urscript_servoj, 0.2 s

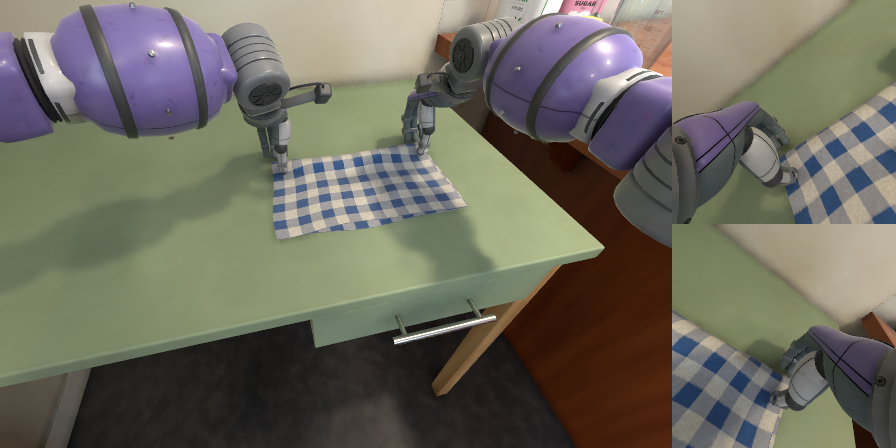R joints 124 15 -87 41 82 -53 8, 768 -98 824, 0 0 -100, 94 33 0, 37, tips 15 21 124, 21 73 125, 4 73 125, -12 73 122. L joints 132 34 -101 84 60 -70 76, 679 158 825, 0 0 -100, -96 -29 0, 37, tips 15 -21 124, 21 -73 126, 4 -73 125, -13 -74 122. Torso joints 265. Base. Head 6 46. Camera 208 8 1147, 69 7 -72, 10 -100 0
servoj([2.1636, 0.2642, -1.5200, 0.7183, 1.4253, -0.9293, 0.1467]) # right
rq_move(158) # right
set_thumb([0.015, 0.021, 0.124]) # right
set_index([0.021, 0.073, 0.125]) # right
set_middle([0.004, 0.073, 0.125]) # right
set_ring([-0.012, 0.073, 0.122]) # right
servoj([2.3057, 0.5853, -1.7682, 1.4708, 1.0435, -1.2279, 1.3215]) # left
rq_move(156) # left
set_thumb([0.015, -0.021, 0.124]) # left
set_index([0.021, -0.073, 0.126]) # left
set_middle([0.004, -0.073, 0.125]) # left
set_ring([-0.013, -0.074, 0.122]) # left
set_torso([0.265])
set_base([0.000, 0.000, 0.0000])
set_head([0.0999, 0.8004])

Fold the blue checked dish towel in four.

servoj([2.1808, 0.2763, -1.5761, 0.7370, 1.4636, -0.8814, 0.1632]) # right
rq_move(138) # right
set_thumb([0.015, 0.018, 0.124]) # right
set_index([0.021, 0.076, 0.125]) # right
set_middle([0.004, 0.076, 0.125]) # right
set_ring([-0.012, 0.077, 0.122]) # right
servoj([2.3056, 0.5896, -1.7724, 1.4803, 1.0135, -1.2185, 1.3392]) # left
rq_move(138) # left
set_thumb([0.015, -0.018, 0.124]) # left
set_index([0.021, -0.076, 0.126]) # left
set_middle([0.004, -0.076, 0.125]) # left
set_ring([-0.013, -0.077, 0.122]) # left
set_base([0.000, 0.000, 0.0003])
set_head([0.0972, 0.7999])
